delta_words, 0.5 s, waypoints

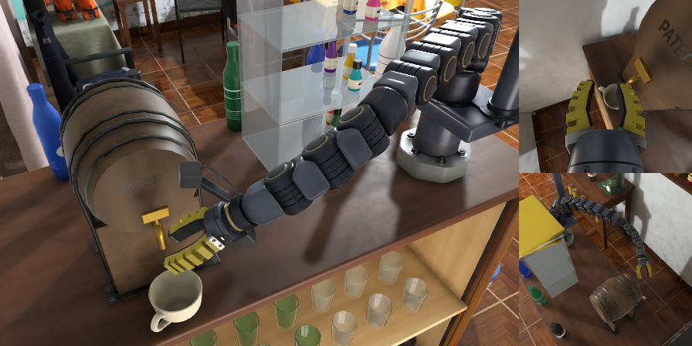R -112 460 395, -82 57 -1, -2 -1 100, 34. Camera 688, -1 65 76, 100 1 0

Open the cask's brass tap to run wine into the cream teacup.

R left 1 up 5 away 3 cw 1 tipleft 1 close 2
